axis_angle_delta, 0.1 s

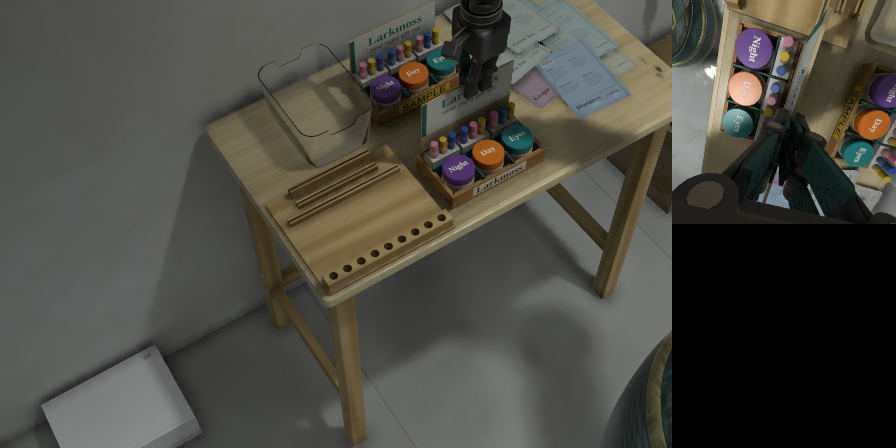R 792 -20 155, 0 0 -100, 99 17 0, 2. Camera -191 521 1324, 56 -16 -81, -35 -93 -6

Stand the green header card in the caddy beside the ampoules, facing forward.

position: 0.0 0.0 -0.9; gripper: 0.0
